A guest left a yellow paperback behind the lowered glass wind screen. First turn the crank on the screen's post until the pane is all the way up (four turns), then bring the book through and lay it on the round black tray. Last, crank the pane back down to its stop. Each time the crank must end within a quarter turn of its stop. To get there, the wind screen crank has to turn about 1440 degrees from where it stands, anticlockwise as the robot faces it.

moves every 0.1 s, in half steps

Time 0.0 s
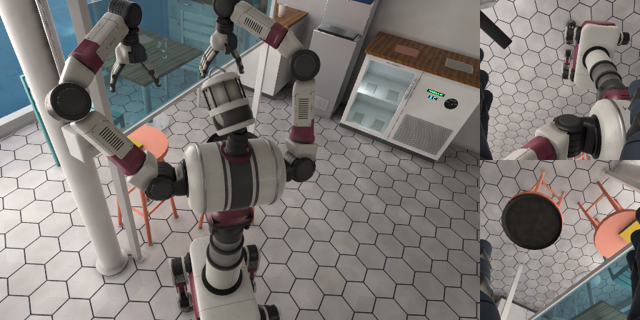C543 R496641519500600500403500475126t500425645i523574647m500574647r477574647e563615490 L423647492500600500597500525126t500576645i523426647m500426647r477426647e397628428

hold
R514504502502500501500 L513510511506502496500e490510506
R536512508504500502500 L534528527513506491500e474526517
R561522516505500503500 L554542544520508485500e465538527
R578530522506500501500 L569552555526508479500e461544530
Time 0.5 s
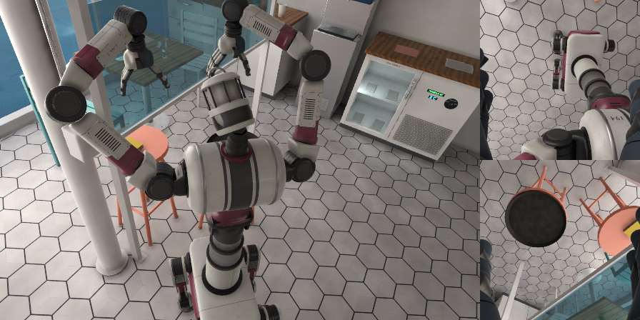C543 R505645521499600503403500475126t500425645i523574647m500574647r477574647e572614490 L431653499507599510597490521126t500576645i523426647m500426647r477426647e393632431

R587536522506500501500 L574554558529508476500e463546531
R588540520506500501500 L577554557529508476500e465548532
R587542517506500501500 L580554556530506474500e472542526
R584544518506500501500 L581556559530504474500
R583546517505500503500e592542517 L579554558533504474500
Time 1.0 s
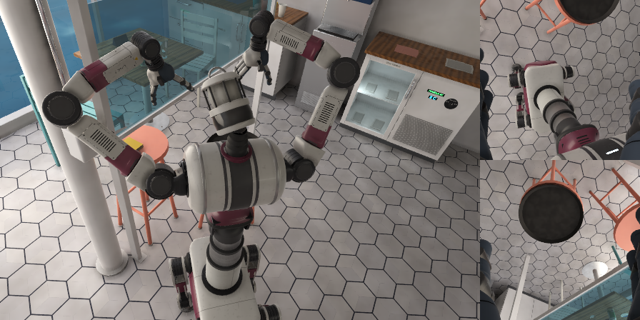C543 R528656527498600509403500475126t500425645i523574647m500574647r477574647e597619489 L452668515529590534594466510126t500576645i523426647m500426647r477426647e386642439

R583548516506500501500e593554524 L576554559533506474500
R583552517504500500500e588564524 L572552559533506474500
R581554517504500500500e583562513 L567550554533504474500
R580554514506500501500e580560500 L561548549534504474500e493518514
R579556511506500501500e577568501 L556544545535506477500
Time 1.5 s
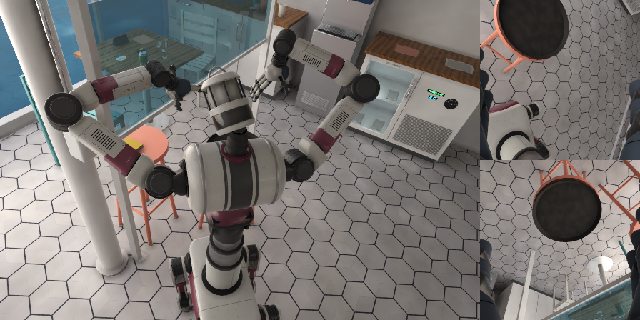C543 R549670531496599515403500474126t500425645i523574647m500574647r477574647e620634493 L471680529549568555584446493126t500576645i523426647m500426647r477426647e383648444

R579558511506500501500e573578504 L547540540535510479500
R577560515504500500500e571578496 L540538537535512482500
R575562514504500500500e564576486 L531534528535514483500
R573562509506500501500e562582481 L527528517536516486500
R573562509506500501500e557590483 L520522510534520490500
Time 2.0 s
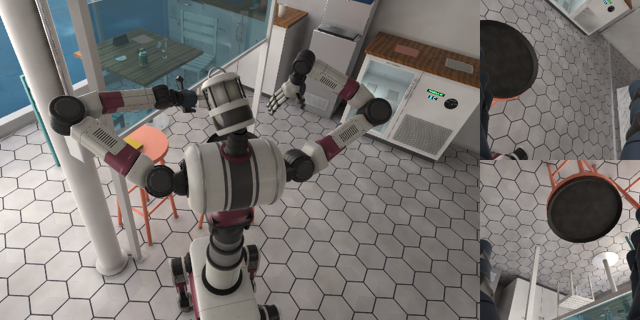C543 R570686534494598520403500474126t500425645i523574647m500574647r477574647e638656491 L480688537564540565572441465126t500576645i523426647m500426647r477426647e381655450

R573564510506500501500e552600483 L516520503532522493500
R573564510506502501500 L510518498530524497500
R573566509506502501500 L507516490529528500500
R572566508506500501500 L506514483524532505500
R572568508504500500500 L503514479521532508500
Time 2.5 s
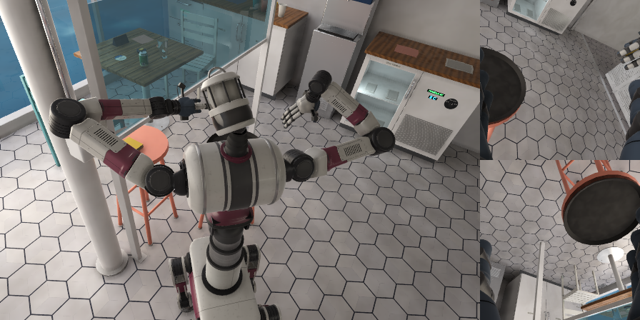C543 R589703536493596526403499475126t500425645i523574647m500574647r477574647e651682483 L483692534580525554559453434126t500576645i523426647m500426647r477426647e380658451

R572568508504500500500 L497514479519532511500
R568568506506500501500e514590447 L495518473515534514500
R564566506506500501500 L492518470510534516500
R560562504507502499500 L492520465507536517500
R549552504506500501500 L490520466507536519500
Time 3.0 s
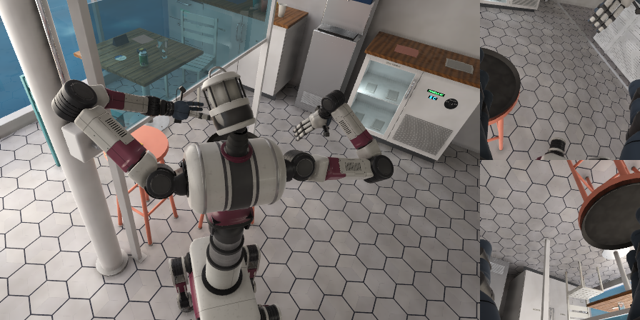C543 R606720538492595531403500475126t500425645i523574647m500574647r477574647e654705469 L482697526590531531540469414126t500576645i523426647m500426647r477426647e390641450

R536540504506500501500e501538456 L484522468503534521500
R523524502e502516468 L481522466502534523500
R511510501e502504486 L479522465500534522500
L475520468500532522500
L471522468498532523500
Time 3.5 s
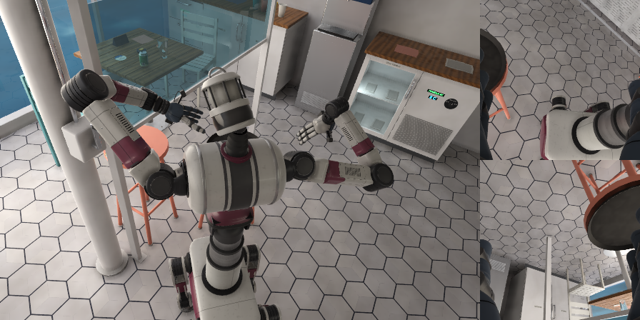C543 R610725538491594533403500475126t500425645i523574647m500574647r477574647e654711463 L476703516587548505518476405126t500576645i523426647m500426647r477426647e399633452

L467518467497532525500
L465518468496532527500
L463516471494532526500
R500500500 L459514474494530526500
L455510474494530526500
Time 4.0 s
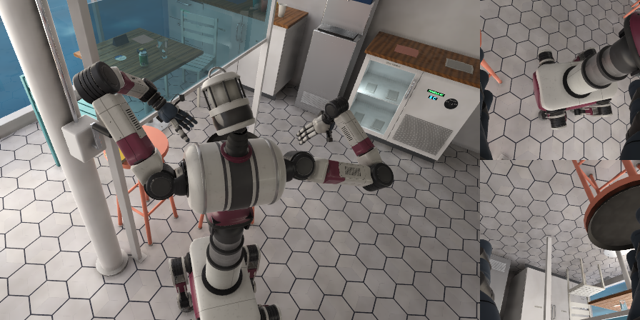C543 R610725539492594533403500475126t500425645i523574647m500574647r477574647e654710463 L465708508572567480497474404126t500576645i523426647m500426647r477426647e408627454

L453508473494530526500
L452506475492530527500
L449504476492528527500
L446500479492528527500
L443498479492528527500
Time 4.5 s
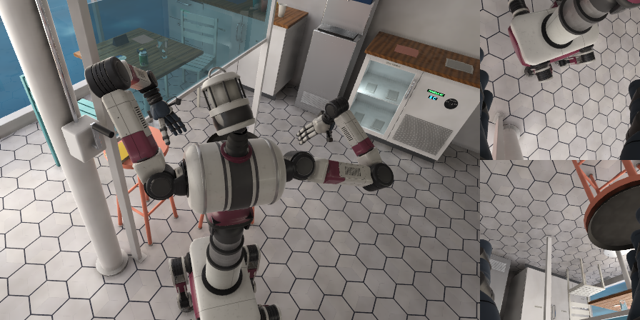C543 R610725538491594533403500475126t500425645i523574647m500574647r477574647e654711463 L450709501546579459480464409126t500576645i523426647m500426647r477426647e416623456

L444494482491528529500
L442490483491528529500
L441486485489528528500
L441484485489528528500
L439482489489528528500
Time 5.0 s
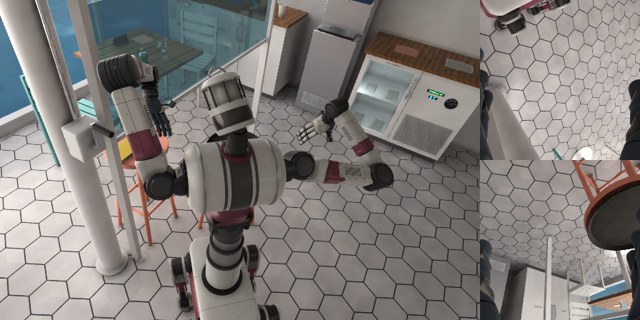C543 R610725538492594533403500475126t500425645i523574647m500574647r477574647e654711463 L434706496513582444470450419126t500576645i523426647m500426647r477426647e424620459

L439478489489528528500
L438474490487528527500e540490510
L438470490486526529500e543490512
L439468493484526528500e535494510
L441466494485526526500
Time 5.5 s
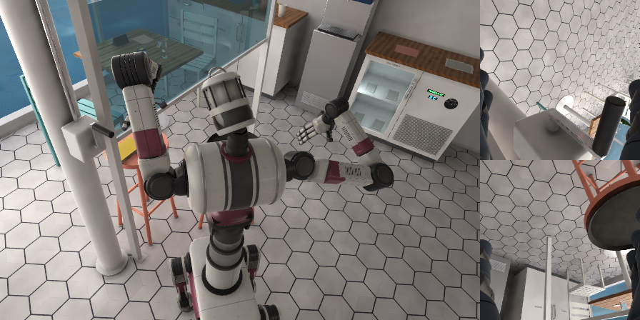C543 R610725538491594533403500475126t500425645i523574647m500574647r477574647e654710463 L416698494479574436467433434126t500576645i523426647m500426647r477426647e432618461

L440464496483526525500
L440460496483526527500
L450462498484524524500
L462468500489518519500
L476482500491512514500
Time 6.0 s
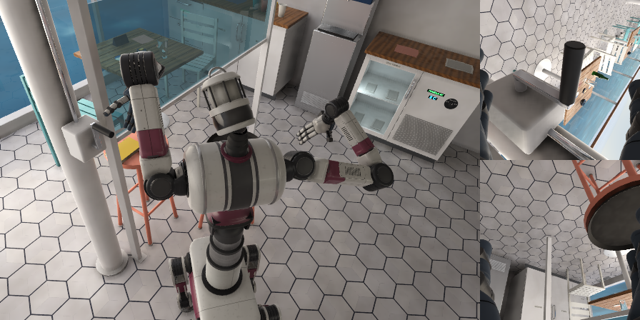C543 R610725538491594533403500475126t500425645i523574647m500574647r477574647e654710463 L403688493453559434471419449126t500576645i523426647m500426647r477426647e438617461

L489494499
hold
L500500500
hold
L493510488
L480526473
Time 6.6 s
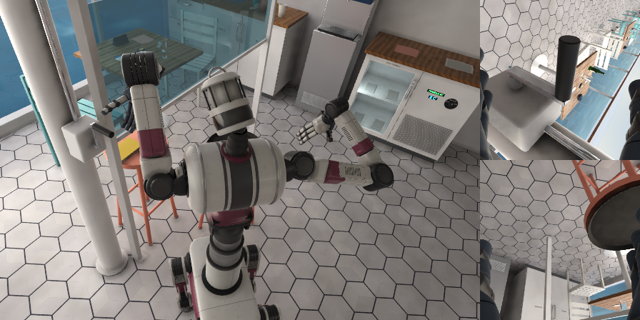C543 R610725538491594533403500475126t500425645i523574647m500574647r477574647e654710463 L401688492451557434471418451126t500576645i523426647m500426647r477426647e438617461

L468540456
L459548447
L456550443e464500478
L459552443e461502479
L462548446
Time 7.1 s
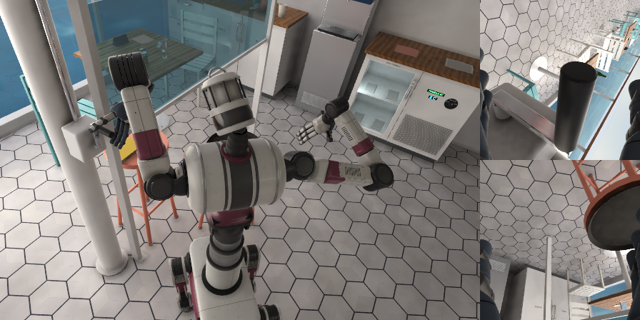C543 R610725538491594533403500475126t500425645i523574647m500574647r477574647e654711463 L391700479451557434471418451126t500576645i523426647m500426647r477426647e430617457

L467540453
L475530464
L483520476
L489512486
hold
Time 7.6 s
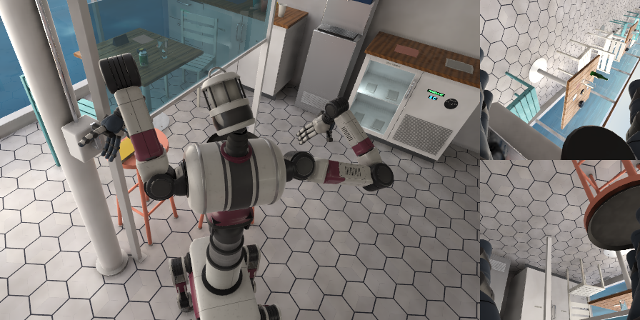C543 R610725538491594533403500475126t500425645i523574647m500574647r477574647e654711463 L385708470451557434471418451126t500576645i523426647m500426647r477426647e426617455

hold
hold
Lt500498501i500501500m500501500r500501500
Lt500481507i500508504m500508504r500508504
Lt500446511i500530510m500530510r500530510
Lt500416501i500555509m500555509r500555509
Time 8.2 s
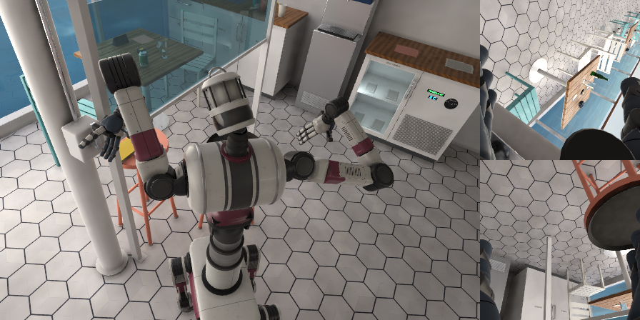C543 R610725538491594533403500475126t500425645i523574647m500574647r477574647e654711463 L385708470451557434471418450111t500562651i523433650m500433650r477433650e425617454

Lt500398479i500555506m500555506r500555506
Lt500422475i500537501m500537501r500537501
Lt500450475
Lt500475486i500509499m500506499r500509499
Lt500481489i500537484m500546481r500537484
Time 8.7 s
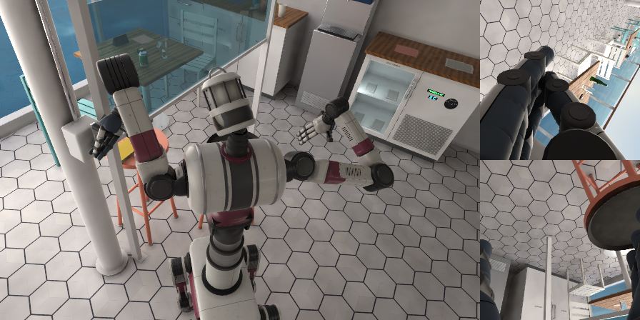C543 R610725538491594533403500475126t500425645i523574647m500574647r477574647e654710463 L385707469454559433473419447000t500489648i523486656m500477657r477486656e425617453

Lt500488489i500567425m500576422r500567424
Lt500499489i500538377m500550373r500538374
Lt500501486i500487381m500520366r500486379
Lt500496487m500514367r500457425
Lt500491487i500466474m500507370r500467470
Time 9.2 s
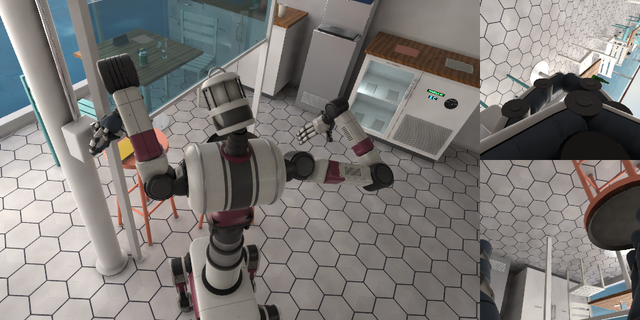C543 R610725538491594533403500475126t500425645i523574647m500574647r477574647e654711463 L385708469454558433471419449000t500512646i523539544m500502648r477538546e425617454

Lt500485488i500464477m500501373r500466473
Lt500481487i500461477m500497375r500462472
L496502498t500477487i500457478r500458473
L482504478t500474487i500454479m500492378r500455473
L466512450t500471485i500452479r500452474
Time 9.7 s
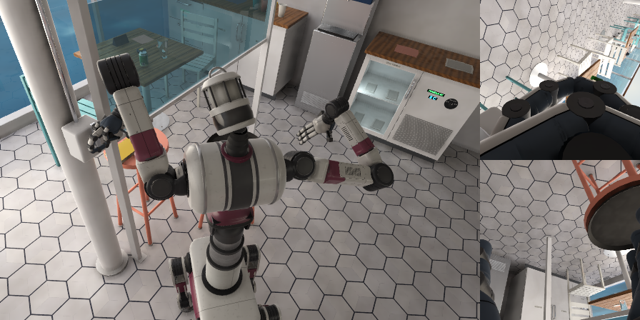C543 R610725539491594533403500475126t500425645i523574647m500574647r477574647e654711463 L385708469454558432471418450000t500519641i523539543m500509643r477538545e424617453

L450530423t500470485i500451479m500490379r500451473e473498463
L444550413t500469484i500450479e465504468
L449572420t500468482i500449479e458516491
L458588435t500469483e457530521
L469602454t500470484i500449480e456544550
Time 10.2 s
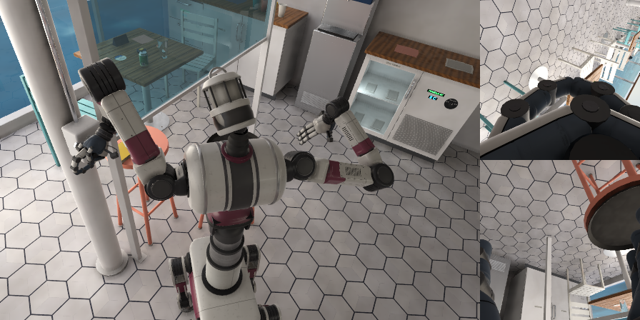C543 R610725538491594533403500475126t500425645i523574647m500574647r477574647e654710463 L373721450455560433471420448000t500516640i523540540m500507643r477539544e413620447

L480612473t500474487e456560574
L492616494t500473487e460576598
L506612516t500473488e471586608
L518606537t500473489e484592612
L530598557t500476491e502594616
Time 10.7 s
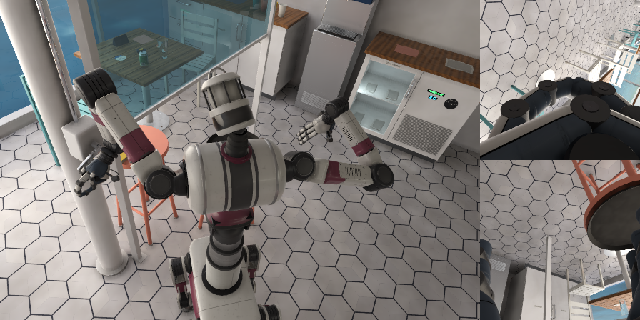C543 R610725538491594533403500475126t500425645i523574647m500574647r477574647e654711463 L373749449456560434470420447000t500518640i523540540m500508642r477539544e402638464

L542580575t500473489e518584606
L549562588t500476491m500490379e534576601
L556536600t500474492e547556587
L560514606t500473491e553542574
L563484610t500473491
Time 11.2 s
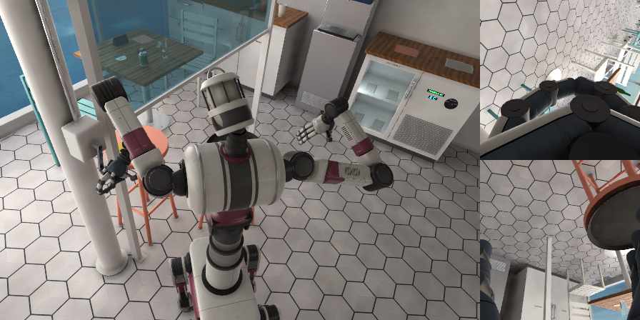C543 R609724538492594533403500475126t500425645i523574647m500574647r477574647e654711463 L384764468455560434470420448000t500520642i523540540m500509641r477539544e406653483

L560460606t500475492
L555434597t500474490
L547414582t500475491e547460505
L536396564t500475492e537446487
R502502496502500501500 L524386543t500474491e528434469
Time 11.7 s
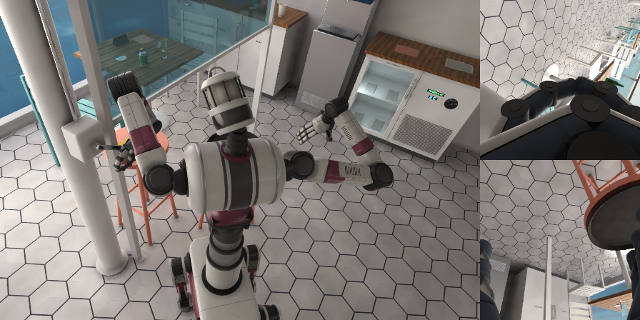C543 R610725539492594533403500475126t500425645i523574647m500574647r477574647e654710463 L397749490454557432471418450000t500520642i523540540m500510641r477539544e417649487

R501500498 L511380519t500475492e522424453
L498380499t500475491e514420438
L485384475t500474491e503422424
L475390455e496424412
L464406436t500475492
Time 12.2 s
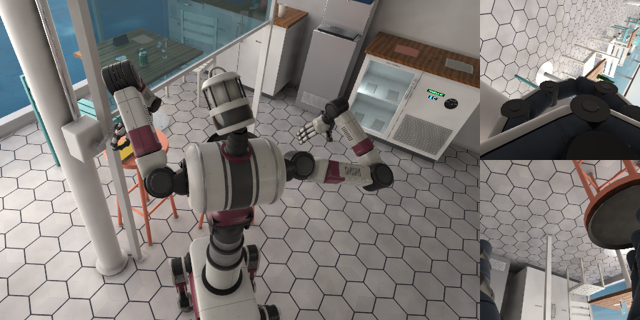C543 R610725539491594533403500475126t500425645i523574647m500574647r477574647e654711463 L396721489454557432472418450000t500520642i523540540m500510641r477539544e418632472

L454422420
R500500496 L447444408
L442468399m500488380e472466396
L437492395t500474491m500488380e466480404
L439518395e466492417
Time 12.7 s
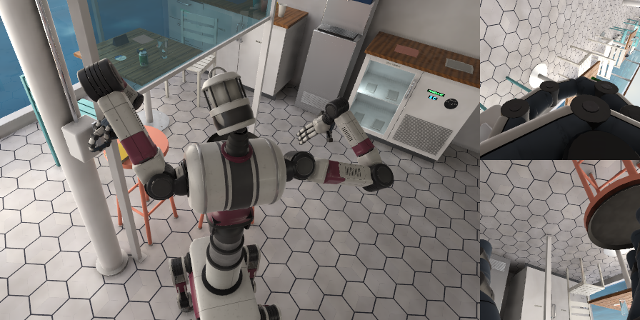C543 R610725539491594533403500475126t500425645i523574647m500574647r477574647e654711463 L385708471455558432471418450000t500521642i523539540m500510640r477539543e411622448

L441544401e467504440
L449564411e464514463
L457584428e460526496
L466600442e458538527
L479610465e456552554
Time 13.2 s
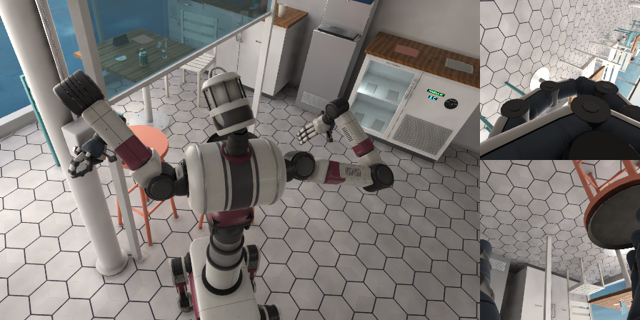C543 R610725538491594534403500475126t500425645i523574647m500574647r477574647e654711463 L372725448456561434470420447000t500521642i523539540m500510640r477539543e400627438

L490616484e458566579
L503614508e465578601
L515610529e477584613
L527600551e493588625
L538586569t500475492e511582625
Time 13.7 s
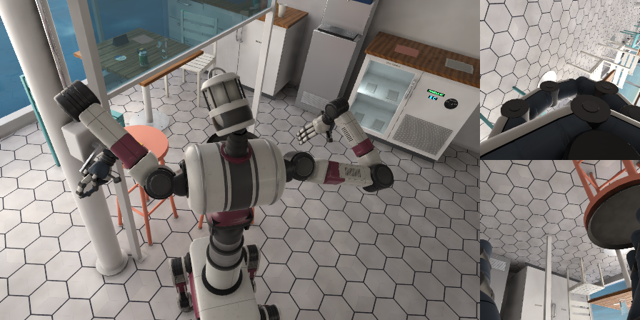C543 R610725538491594534403500475126t500425645i523574647m500574647r477574647e654711463 L374753451456561434470421447000t500521642i523540540m500510640r477539543e390645456

L548566585t500474491e529572620
R503502504 L555546597t500474492e545560615
L561520605t500474491e556540600
L563494610t500474492e564524588
L562466607e564504566
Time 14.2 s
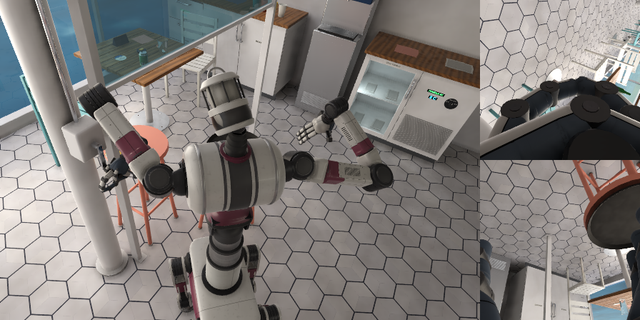C543 R609724538492594534403500475126t500425645i523574647m500574647r477574647e654711463 L386764472456560434470420448000t500521642i523540540m500510640r477539544e397658477

L558442601e562484547
L552416587e554464526
L542402569t500474491e546450506
L529388547t500472490e536436486
L517384526t500473489e523430467
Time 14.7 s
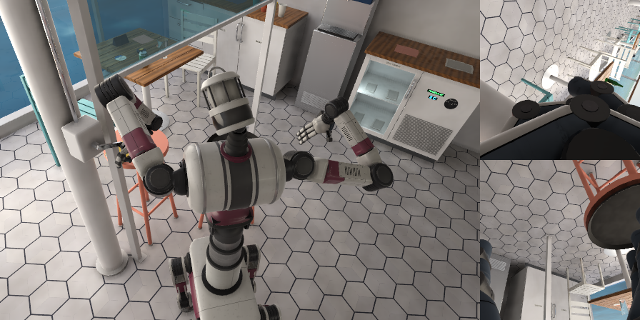C543 R610725539491594533403500475126t500425645i523574647m500574647r477574647e654711463 L397745492455557432472418450000t500515640i523540540m500526593r477539543e408651483

L503378504m500473428e512424448
L491384482t500485494m500478434e502426432
L477388460t500493496m500484446e501422419
L468400442t500494497m500478444e511418412
L457416424t500492496m500475440e505428402
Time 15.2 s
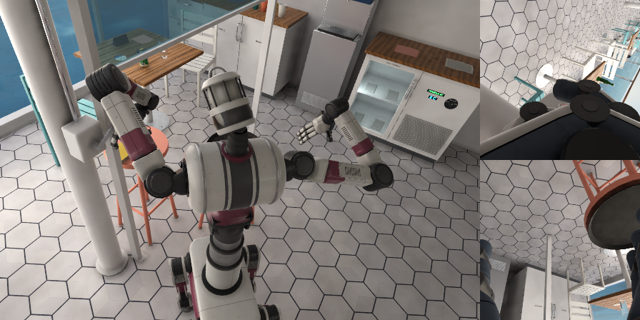C543 R610725539491594533403500475126t500425645i523574647m500574647r477574647e654711463 L395718487456557431472418450000t500503635i523540540m500518574r477539543e409634467

L447434411t500491496m500469440
L443460402t500491497m500470439
L443480402t500490498m500468441
L461494433t500489498m500469441
Lm500467443
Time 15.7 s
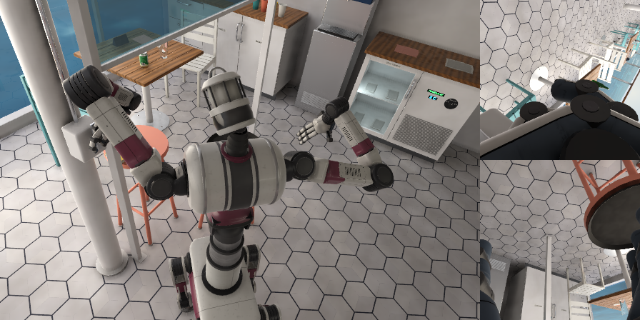C543 R610725539491594533403500475126t500425645i523574647m500574647r477574647e654711463 L384709468457559432471419449000t500501636i523540540m500517573r477539542e404626445

Lt500491498m500469442
Lt500491497m500467444
Lt500491498m500468443
Lt500491498m500466445
L485504475t500492498m500467445
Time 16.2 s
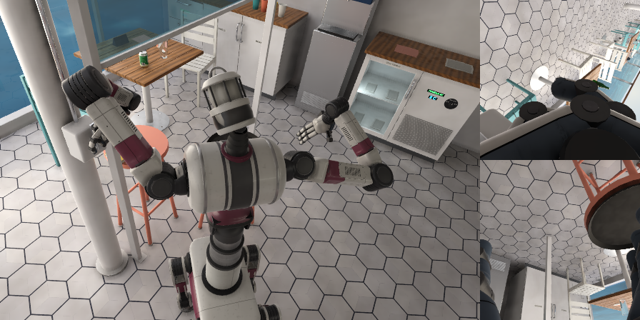C543 R610725539491594533403500475126t500425645i523574647m500574647r477574647e654711463 L384708468457559432471419449000t500502638i523540540m500517574r477539542e404626444

L467516444t500492498m500465447
L447536411m500466446e492492452
L438562397m500465447e486500460
L448582413r500450476e475516483
L460598436m500465449e465534512
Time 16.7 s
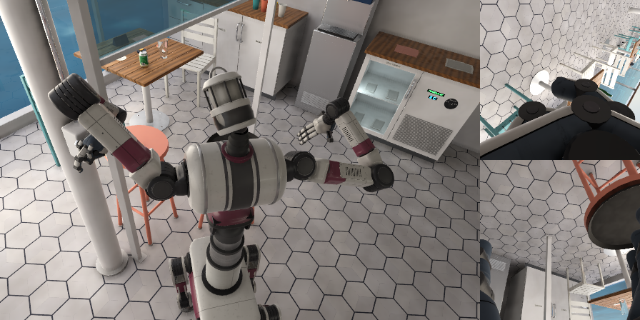C543 R611725539491594533403500475126t500425645i523574647m500574647r477574647e654711463 L374720451458561433471421446000t500502639i523539539m500516573r477539541e399627434

L470614452m500466448e461548544
L484620477m500465449e460562579
L495624496m500466448e463576611
L511616523m500465449e475582632
L521606543t500491496m500466448e491588644
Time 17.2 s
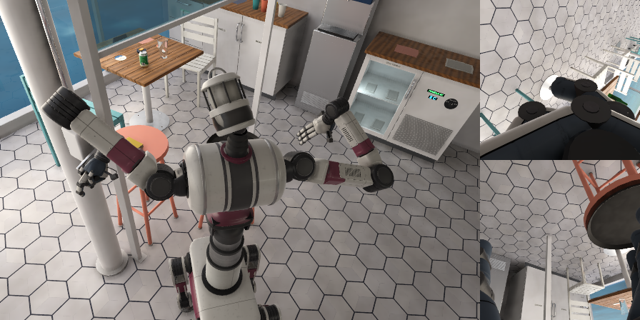C543 R610724538491594534403500475126t500425645i523574647m500574647r477574647e654711463 L373748448460565435469424443000t500501639i523539539m500516573r477539541e387642442

L533592565m500465449e513586659
L543574581m500466448e531576652
L554552597m500465449e552568656
L562528607m500466448e566552645
L565500613m500465449e575534625
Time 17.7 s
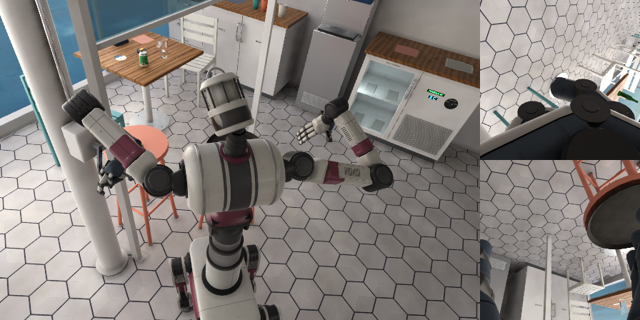C543 R609724538492594534403500475126t500425645i523574647m500574647r477574647e654711463 L383764467459564435468424444000t500501638i523539540m500516574r477539541e388658466

L566472616m500466447e582514610
L561444609m500465449e578492582
L555420597m500466448e574470558
L545402577m500465449e559452526
L533386560m500466448e548442505
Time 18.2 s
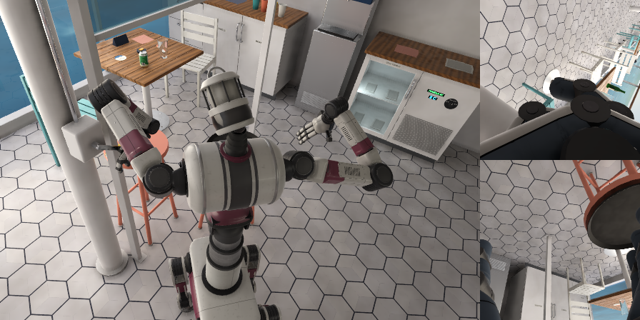C543 R610725539491594533403500475126t500425645i523574647m500574647r477574647e654711463 L396750489457558431472419449000t500500638i523539540m500516573r477539541e402657481

L520380536m500465449e532430480
L508374515t500492497m500466448e524424463
L494378488m500465449e528412447
L484384468m500466448e533406436
L470392446m500465449e534404423
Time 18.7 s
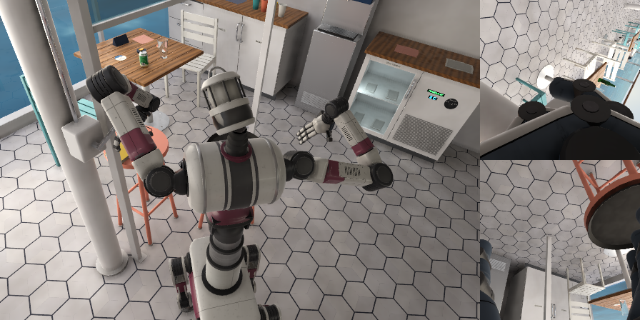C543 R610725539491594533403500475126t500425645i523574647m500574647r477574647e654711463 L396722490457558431471419449000t500500638i523539540m500516573r477539542e407639472

L460410430m500466448e518420411
L449426411t500492496m500465449e496438398
L445448403m500466449e479458390
L439476395m500465450e472474391
L436500392m500466449e470486397
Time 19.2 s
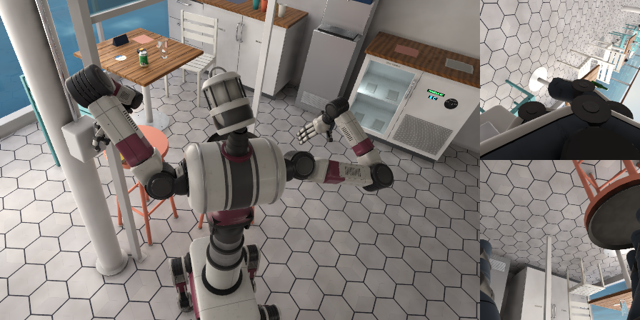C543 R610725539491594533403500475126t500425645i523574647m500574647r477574647e654711463 L384709469458559431472419449000t500499637i523539539m500516573r477539541e404627448

L439530395m500465450e483488423
L439552395m500466449e493492450
L446578405m500466450
L456596426r500450477
L470614441t500492497m500466450e458546537
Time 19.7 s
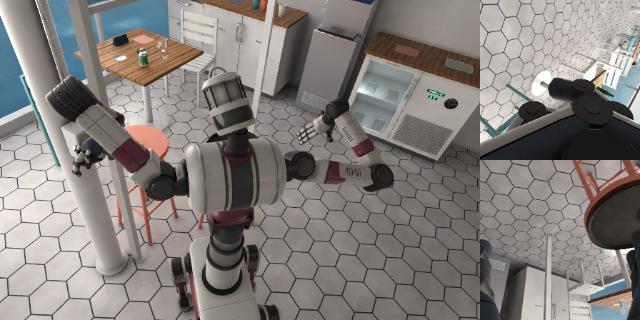C543 R610725538491594534403500475126t500425645i523574647m500574647r477574647e654711463 L373724449459562433470422446000t500499637i523539539m500515573r477539540e397628434

L482616469e458558569
L494624490e461572601
L505622513t500492497m500466450e471582630
L519610538e488584641
L538598556e504590659
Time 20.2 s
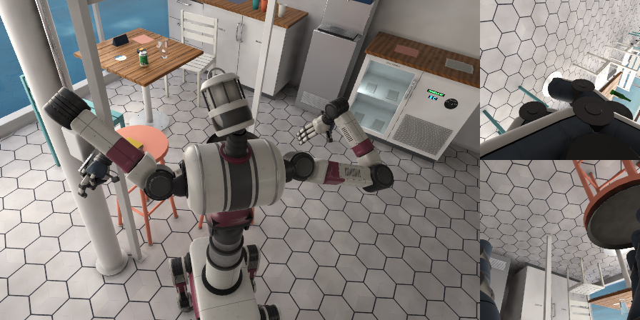C543 R610724538491594534403500475126t500425645i523574647m500574647r477574647e654711463 L373752450458564436468424444000t500499637i523539538m500515572r477539540e386645446

L547578578t500495499e524582658
L556558591e543572651
L563534605e563558650
L565508613m500466450e573540630
L566478616t500494497
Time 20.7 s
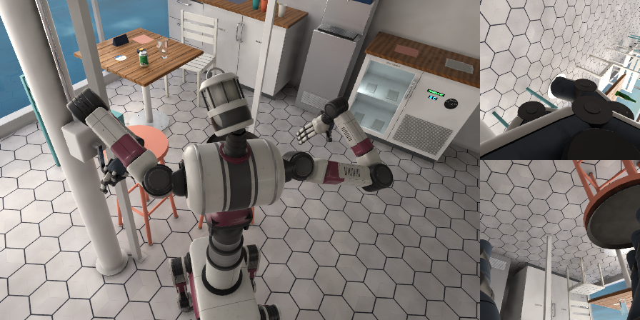C543 R609724538492594534403500475126t500425645i523574647m500574647r477574647e654711463 L385764471459563434469422445000t500501639i523540539m500516573r477539540e390659470

L565452613
L561426605t500493497
L553402589e566460538
L538390565m500466449e547448509
L524382543m500465450e536436489
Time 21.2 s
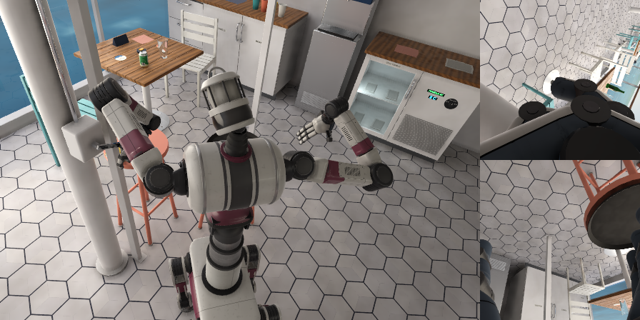C543 R610725539491594534403500475126t500425645i523574647m500574647r477574647e654711463 L398747491458559431471419449000t500501638i523540539m500516573r477539541e403655481

L511378519m500466449e528424469
L499376497m500465450e533410454
L486384473m500466449e531408440
L474386452m500465450e533406427
L462406435m500466449e524416414
